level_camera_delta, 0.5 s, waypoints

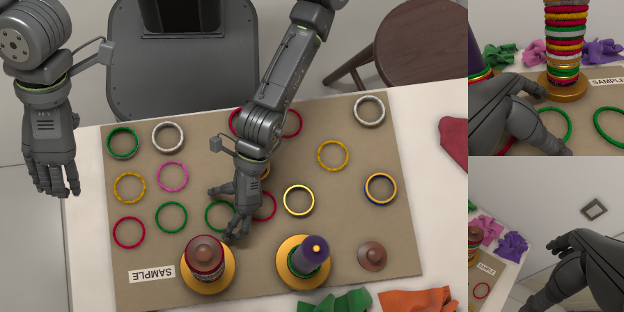R -207 901 236, 0 100 0, 2 0 -100, 81, tips 13 -10 103, 18 89 104, 3 90 105, -11 90 102, -24 88 86. L -16 1337 231, -56 78 -28, -38 6 92, 81, tips 12 8 104, 20 -84 106, 5 -87 105, -9 -33 56, -18 -33 50. Camera 1370, 1 97 25, 100 -1 0

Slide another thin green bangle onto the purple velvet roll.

R501500500500500500500 L498503500500500500496t500496500i500499499m500504500l500500500
